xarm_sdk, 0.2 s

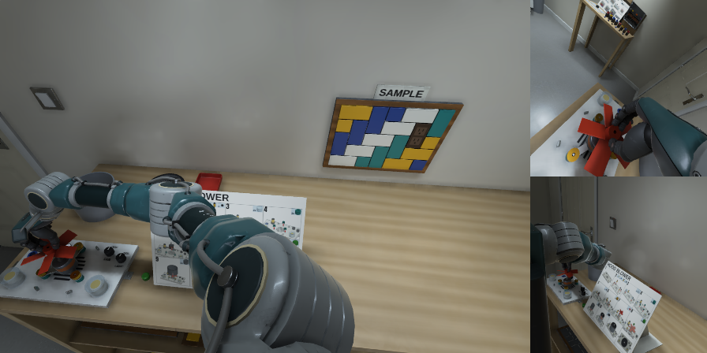R 696 -392 1017, 2 2 -100, 99 13 2, 19, tips 15 30 124, 24 65 125, 7 63 124, -11 43 56, -22 42 51. Base. Head -83 43. Camera 65 -88 1629, 9 -73 -68, -99 -12 0
arm.set_servo_cartesian([696.0, -391.9, 1016.9, 178.9, -1.0, 97.8])
arm.set_gripper_position(171)
arm.move_thumb(14.7, 29.8, 124.1)
arm.move_index(23.8, 65.1, 125.3)
arm.move_middle(6.6, 63.1, 124.5)
arm.move_ring(-10.6, 42.9, 55.6)
arm.move_little(-22.1, 42.2, 50.9)
base.move(0.0, 0.0, 0.0)
head.move(-83.0, 42.8)

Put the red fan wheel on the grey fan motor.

arm.set_servo_cartesian([696.6, -392.3, 1011.8, 178.9, -0.6, 97.8])
arm.set_gripper_position(34)
arm.move_thumb(15.6, 39.9, 121.6)
arm.move_index(22.8, 58.4, 123.8)
arm.move_middle(6.5, 60.1, 123.4)
arm.move_ring(-10.3, 42.7, 55.5)
arm.move_little(-21.5, 41.7, 51.1)
base.move(0.0, 0.1, 0.0)
head.move(-82.9, 42.8)
